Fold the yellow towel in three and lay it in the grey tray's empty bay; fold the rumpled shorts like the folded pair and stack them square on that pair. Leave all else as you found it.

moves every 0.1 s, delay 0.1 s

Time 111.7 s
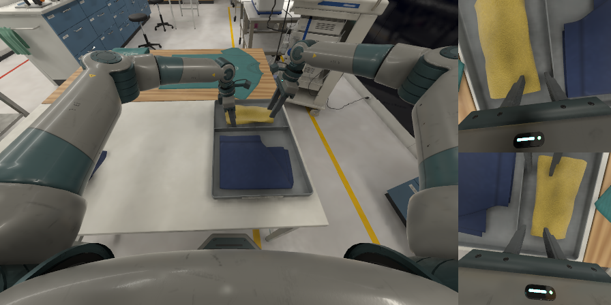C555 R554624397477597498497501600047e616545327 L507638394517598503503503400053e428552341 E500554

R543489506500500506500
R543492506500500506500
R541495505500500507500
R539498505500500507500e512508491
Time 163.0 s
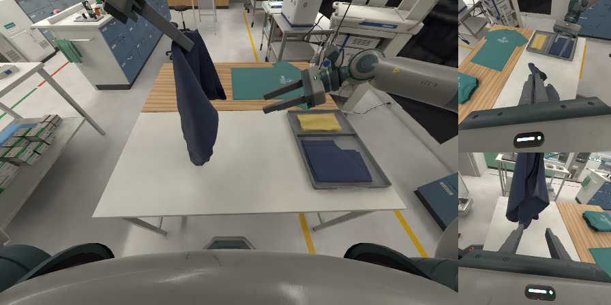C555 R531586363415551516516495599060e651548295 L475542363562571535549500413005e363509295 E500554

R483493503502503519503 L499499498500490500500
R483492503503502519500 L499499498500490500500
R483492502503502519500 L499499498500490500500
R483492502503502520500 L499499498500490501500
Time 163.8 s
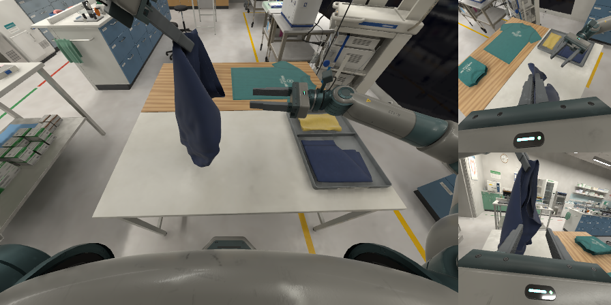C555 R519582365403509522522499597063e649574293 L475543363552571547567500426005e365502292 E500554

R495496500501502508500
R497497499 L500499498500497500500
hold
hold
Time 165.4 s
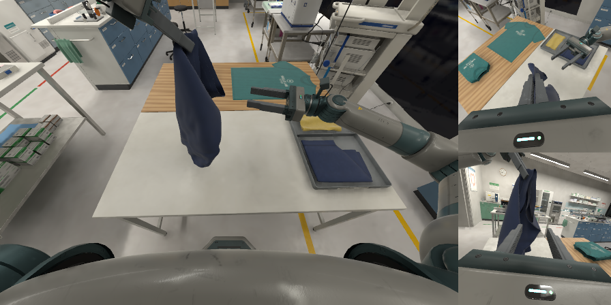C555 R518581366403500524524500597066e646583292 L475543363550571550570500429005e366500291 E500554

hold
hold
hold
hold
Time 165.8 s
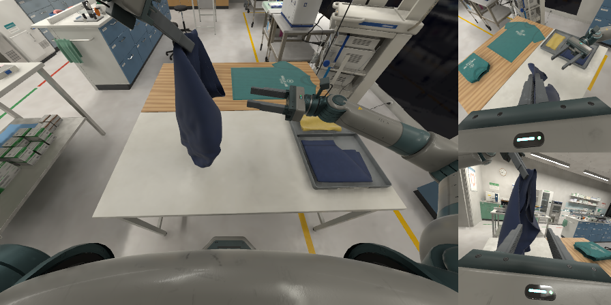C555 R518581366403500524524500597066e646583292 L475543363550571550570500429005e366500291 E500554

hold
hold
hold
hold
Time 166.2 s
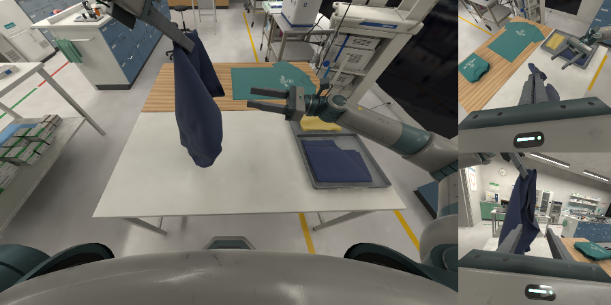C555 R518581366403500524524500597066e646583292 L475543363550571550570500429005e366500291 E500554

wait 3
R497499499
R493499499
R488499500
R483498500500501499500
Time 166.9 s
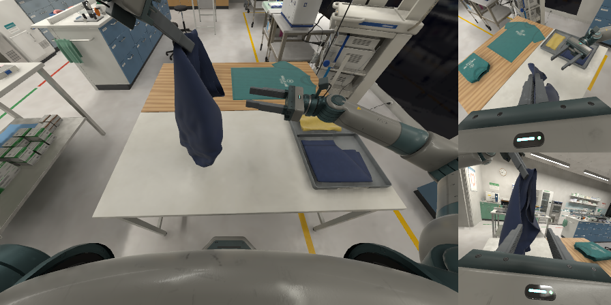C555 R516581366403500524524500597066e646583293 L475543363550571550571500429005e366500291 E500554

R477498501500501498500
R473498502500502498500
R470499503499502498500
R470500504499502497500
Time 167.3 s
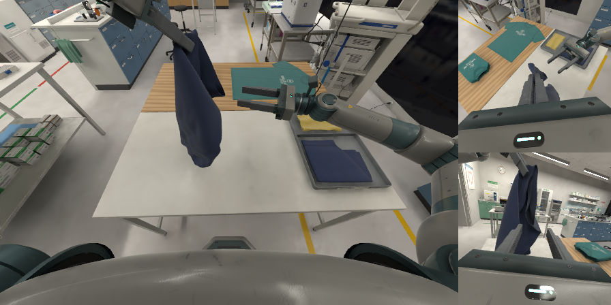C555 R508581367403502526526500597066e642581300 L475543363550571550571500429005e366499291 E500554

R470499504
R470499504500501498500
R470500505
R471501506
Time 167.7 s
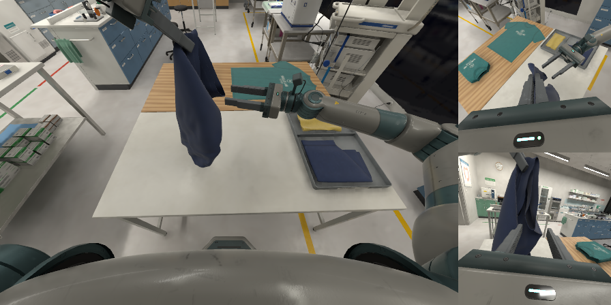C555 R497581369404504527527500596066e636576308 L475543363550571550571500429005e366499291 E500554

R474501506
R478501505
R484500503
R489500502
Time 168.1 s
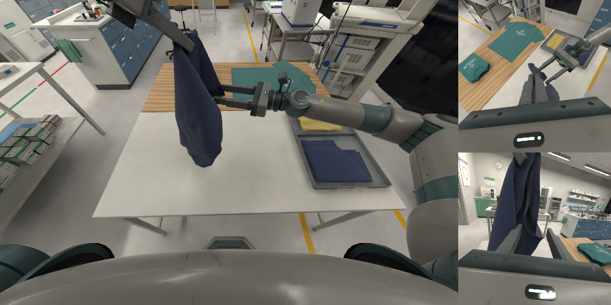C555 R489582371404505527527500596066e630575314 L475543363550571550571500429005e366499291 E500554

L500498498
hold
hold
hold
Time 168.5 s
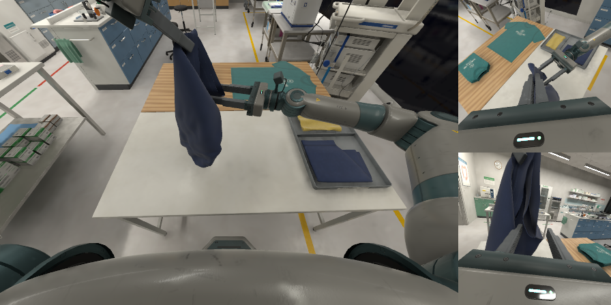C555 R488582371404505527527500596066e629575315 L475543363550571550570500429005e366500291 E500554

hold
hold
hold
hold
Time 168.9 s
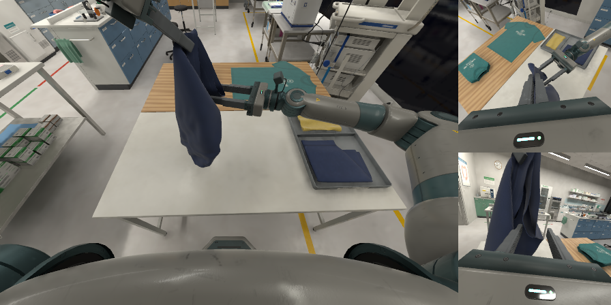C555 R488582371404505527527500596066e629574315 L475543363550571550570500429005e366500291 E500554

R501499499500500500460
R501499499500500500460
R501499499500500500460
R500499498500500500490
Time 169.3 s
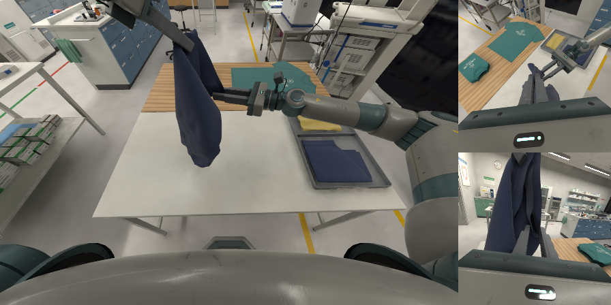C555 R488582371404505527527500596025e629575315 L475543363550571550571500429005e366500291 E500554

R500499498500500500494
R500499498500500500493
hold
hold
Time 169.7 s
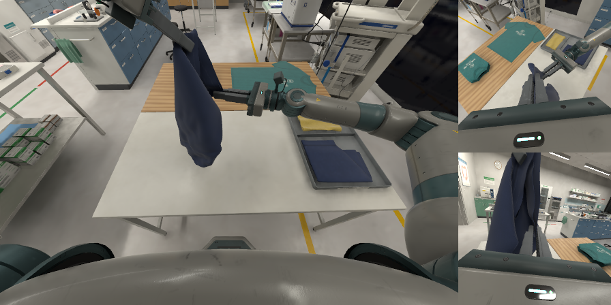C555 R488582371404505527527500596009e629574315 L475543363550571550571500429005e366500291 E500554

hold
hold
hold
hold
hold
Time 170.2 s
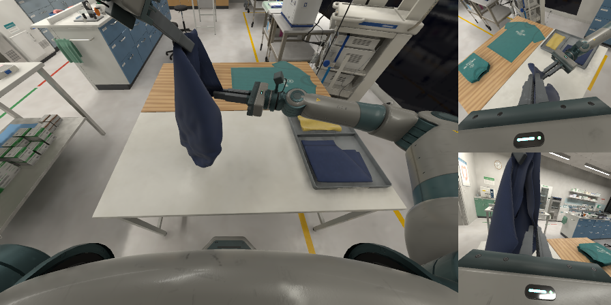C555 R488582371404505527527500596009e629574315 L475543363550571550570500429005e366500291 E500554

hold
hold
hold
hold
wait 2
